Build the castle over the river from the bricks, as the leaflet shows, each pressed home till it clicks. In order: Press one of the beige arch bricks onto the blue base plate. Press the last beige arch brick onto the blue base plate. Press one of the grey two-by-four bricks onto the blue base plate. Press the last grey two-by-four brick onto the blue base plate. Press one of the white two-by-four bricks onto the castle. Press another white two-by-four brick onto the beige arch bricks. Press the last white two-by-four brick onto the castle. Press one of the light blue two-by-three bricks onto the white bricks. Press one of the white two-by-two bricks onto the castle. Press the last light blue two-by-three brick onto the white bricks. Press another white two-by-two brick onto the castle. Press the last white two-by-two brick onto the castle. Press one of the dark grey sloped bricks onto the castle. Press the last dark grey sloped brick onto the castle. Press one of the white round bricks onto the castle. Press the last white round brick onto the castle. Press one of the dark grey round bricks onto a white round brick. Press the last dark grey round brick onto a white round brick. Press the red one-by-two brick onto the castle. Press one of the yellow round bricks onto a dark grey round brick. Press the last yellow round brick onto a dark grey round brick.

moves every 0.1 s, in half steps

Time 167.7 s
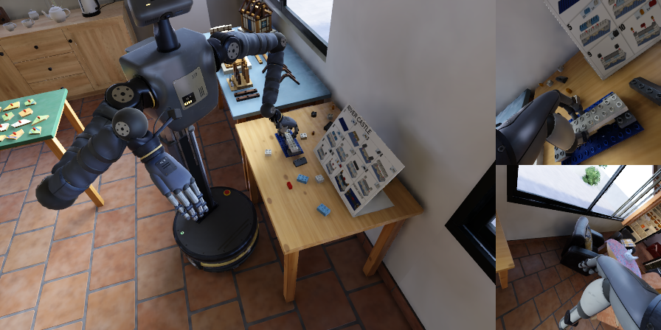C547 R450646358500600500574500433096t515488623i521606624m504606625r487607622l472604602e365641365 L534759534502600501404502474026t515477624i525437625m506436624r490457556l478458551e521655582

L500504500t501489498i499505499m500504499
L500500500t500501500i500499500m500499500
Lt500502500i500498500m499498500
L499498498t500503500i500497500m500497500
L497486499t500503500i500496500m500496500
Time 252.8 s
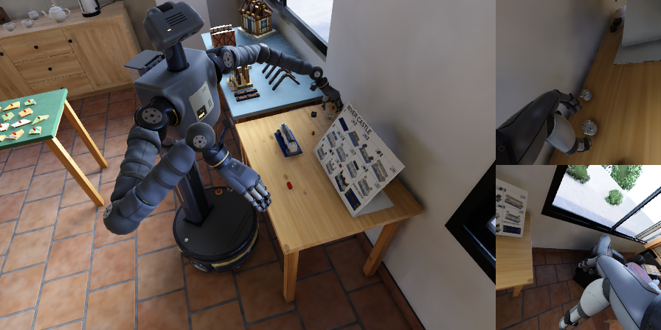C547 R487665372500600500590500455096t515488623i521606624m504606625r487607622l472604602e402661356 L595754581500600498411501545055t515488625i524418626m506418625r490459566l478461559e503676602

L502498503
hold
hold
L502522499t500496500i500504500m500504500
L502544499t500495500i500505500m500505500
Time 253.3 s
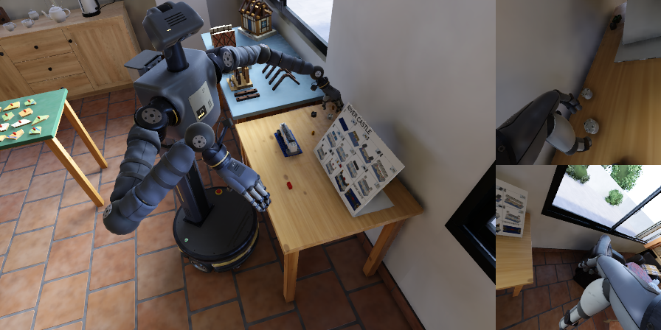C547 R486665372500600500590500455096t515488623i521606624m504606625r487607622l472604602e402660356 L596754582500600500411500545055t515488625i524418626m506418625r490459566l478461559e503677601

L501546497500502500500i500505500m500505500
L502536499t500496500i500506500m500505500
L502526499t500496500i500506500m500505500
L500518500t500496500i500506500m500505500
Lt500495500i500506500m500505500
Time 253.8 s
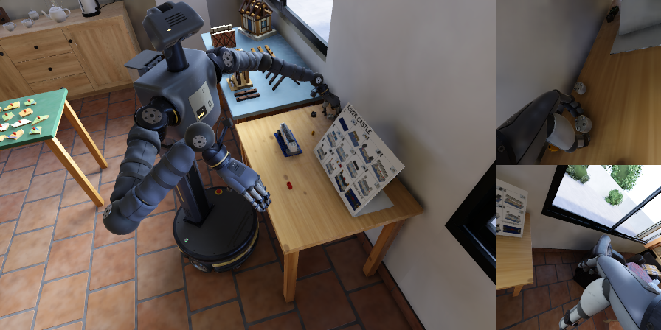C547 R486665372500600500590500455096t515488623i521606624m504606625r487607622l472604602e402661356 L596765581500600500411500546038t515481625i524429626m506427625r490459566l478461559e504684596

Lt500495500i500506500m500505500
Lt500495500i500506500m500505500
Lt499495500i500506500m500505500
Lt500499500i500501500m500505500
Lm500505500
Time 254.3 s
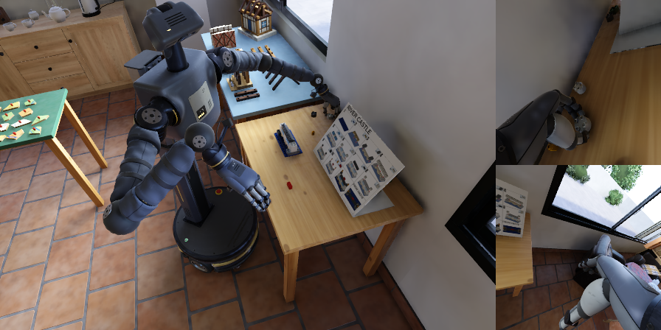C547 R486665372500600500590500455096t515488623i521606624m504606625r487607622l472604602e402661356 L596765581500600500411500546028t515477625i524435626m506434626r490459566l478461559e504684596

Lt500495499i499504499m500501500
Lt500488497i499507498m500502498r500500498l501500499
Lt501485497i499508498m500503498r500500497l501500497
Lm500504498
L499498498i499508498m500505498r500500497l501500497
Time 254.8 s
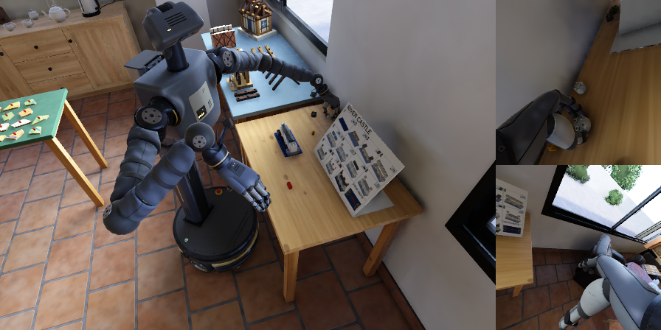C547 R486665372500600500590500455096t515488623i521606624m504606625r487607622l472604602e402661356 L596765581500600500411500546026t514475625i524435626m506434625r490459564l479461557e504684596

L498484497r500500497
L496468493500498500500l500500498
L487454480500494500500r500500497l500500498
L475450464500490500500t502486497l500500498
L465458451500486500500t502485496i498509497m499506498r500500497l500499498
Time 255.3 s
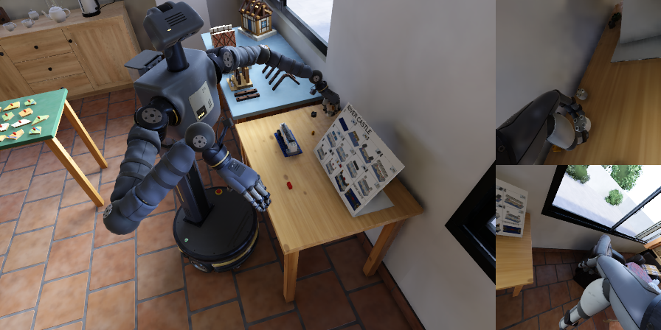C547 R487665372500600500590500455096t515488623i521606624m504606625r487607622l472604602e402661356 L594756577500600500409500542025t514475625i524435626m506435625r491460560l479461554e502675602

L464470445500484500500t502484496i498510497l500499498
L462480443498484501500t502483496m500507498r499499498
L461486444498484501500l500499499
L452484445498482501500
L445478445500480500500r500499499l500499499
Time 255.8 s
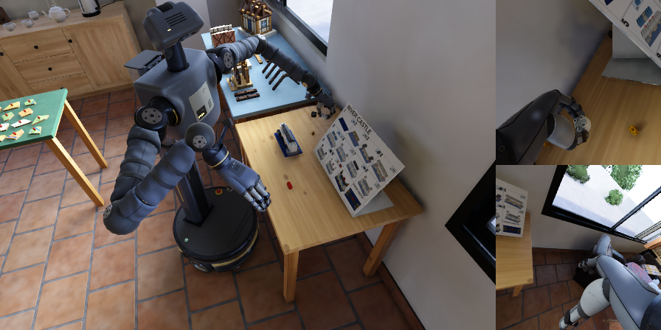C547 R487665372500600500590500455096t515488623i521606624m504606625r487607622l472604602e402661356 L584751564500600500405500531025t514475625i524435626m506435625r490459557l478459551e499665607

L430470444500476500500
L415462447499470498500
L396458458498468501500r500498499
L382460472498466501500
L371470493498466501500
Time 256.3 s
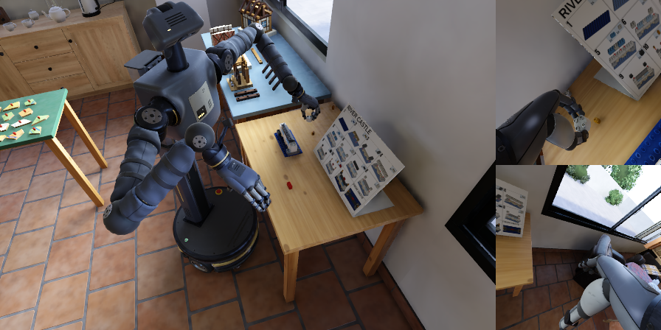C547 R486665372500600500590500455096t515488623i521606624m504606625r487607622l472604602e403661356 L558741550500600500400500503025t514475625i524435626m507435625r490457556l478458551e497651611

L368484511500466500500
L380498523501470502500
L400508524499476503500
L433516521499484503500
L462518512501490502500
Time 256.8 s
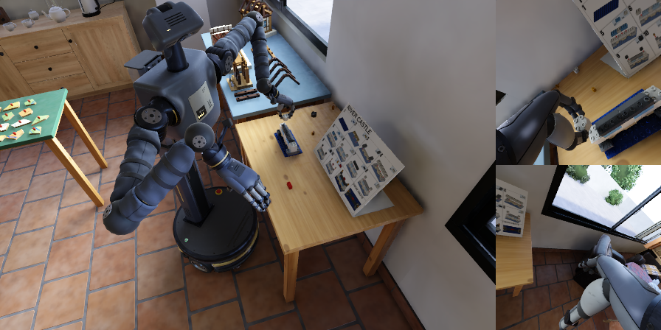C547 R486665372500600500590500455096t515488623i521606624m504606625r487607622l472604602e402661356 L530740554501600500402501480025t514475625i524435626m507435625r490457556l478458551e496640610

L483512506
hold
hold
hold
L501516497498494501500
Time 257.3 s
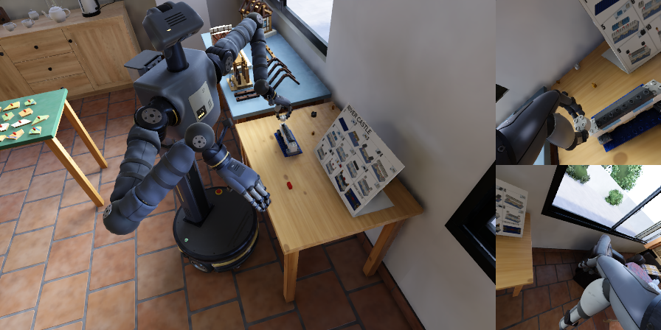C547 R486665372500600500590500455096t515488623i521606624m504606625r487607622l472604602e402661356 L527742555500600500403500477025t514475625i524435626m507435625r490457556l478458551e496641610

L501530494497490499500
L501532494
L500524496
L500516496t503483496
L501508497
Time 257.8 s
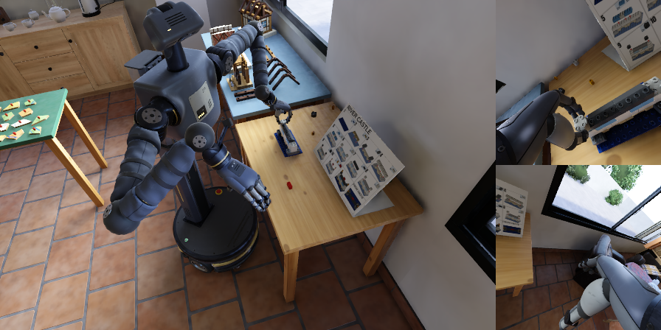C547 R486665372500600500590500455096t515488623i521606624m504606625r487607622l472604602e402661356 L527748554500600499404500473025t514475625i524435626m506435625r490457556l478458551e496651611

L500504500
hold
hold
L500510500t504476493i498513496m499510496r500500501l500500501
L500518500t505468489i498517495m499514494
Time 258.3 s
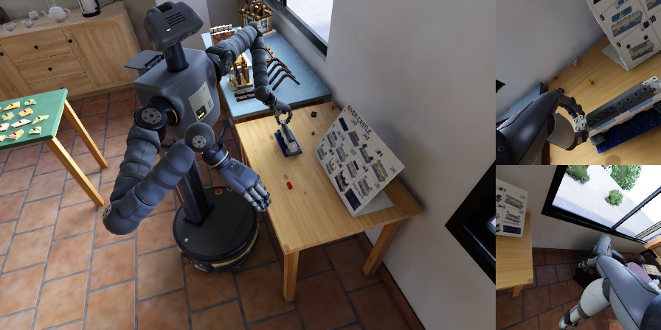C547 R486665372500600500590500455096t515488623i521606624m504606625r487607622l472604602e402660356 L527749554501600499404500473024t514475625i524436626m506436625r490457556l478458551e496652611

L500524500t505468488
L500524500r500500499
L500524500t504468488i497516494
L500522500
L500514500
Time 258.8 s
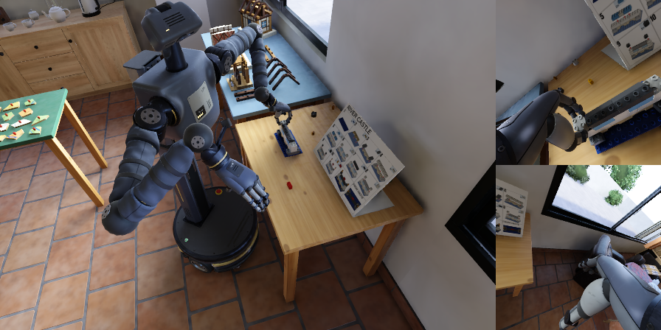C547 R486665372500600500590500455096t515488623i521606624m504606625r487607622l472604602e402660356 L527750554501600499404501473023t514474624i525437625m506436624r490457556l478458551e495654611

L500506500
L500506500
L500506500
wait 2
L500504500t503475492i497512496m500510496
L502502499t501491498i499504499m500503499
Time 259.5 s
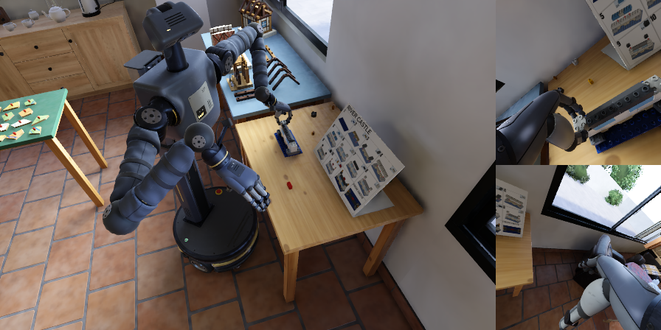C547 R486665372500600500590500455096t515488623i521606624m504606625r487607622l472604602e402661356 L528750554500600499404500473024t514475624i525437625m506436624r490457556l478458551e496653611

Lt500501500i500499500m500499500
L500498500t500502500i500498500m500498500
L500486500t500503500i500497500m500497500
L507470500t500503500i500496500m500496500
L532452506501500497500t501510500i500487500m500488501r500502504l501502502
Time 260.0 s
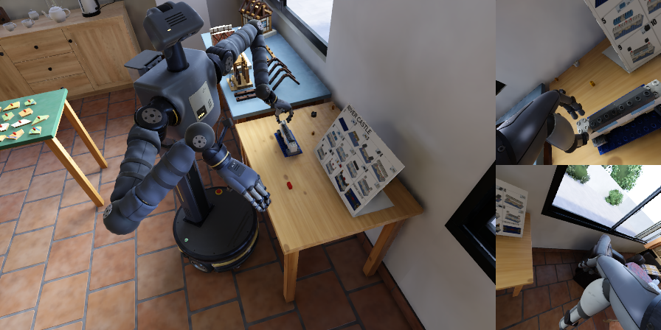C547 R487665372500600500590500455096t515488623i521606624m504606625r487607622l472604602e402661356 L528747554500600499404500473031t514479624i525433626m506432624r490457556l478458551e496650611

L560446510t501511500i499485500m500486501r500501503l500501503
L588474516501500497500t501508500r500502507l501502506
L610510521501502494500r500500504
L616534527503502493500m501499500r500500504l500500503
L614538533502502492500r500500502l500500502
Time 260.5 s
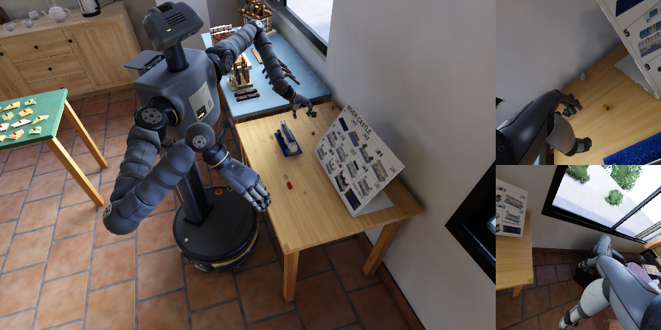C547 R487665372500600500590500455096t515488623i521606624m504606625r487607622l472604602e402661356 L555744559505600501404505474056t515489624i524419626m506419625r490459563l478461558e496649611

L612532536501502490500t500499500r500500502
L610526538503502489500
L616520524504502491500r500501501l501500501
L623520509503500493500e525590464
L626518497r500501501
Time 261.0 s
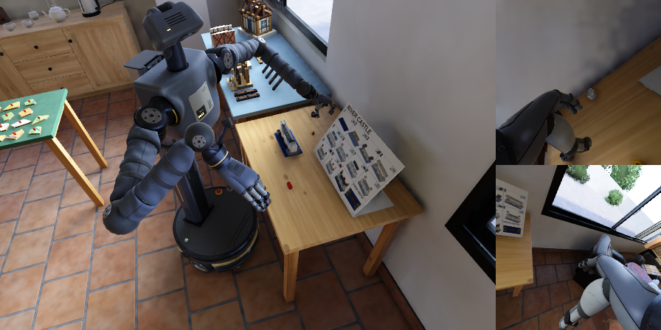C547 R486665373500600500590500455096t515488623i521606624m504606625r487607622l472604602e402660356 L587751566511599502404511475055t515488624i524419626m507419625r490460565l479461559e499669606

L623516494502500496500
L611516493502502496500
L595512490
L567510494
L540508496501500497500
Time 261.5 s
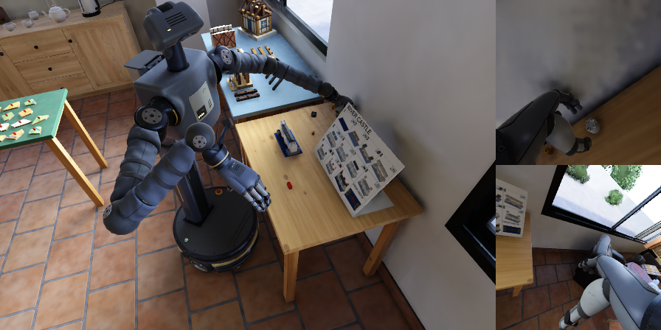C547 R487665372500600500590500455096t515488623i521606624m504606625r487607622l472604602e402660356 L611754564512599503404512476055t515488624i524419626m507419625r490460566l479461560e511685589

L518504498
Lm500499500
Lm500497500
hold
L503502501t500496500i500504500m500504500
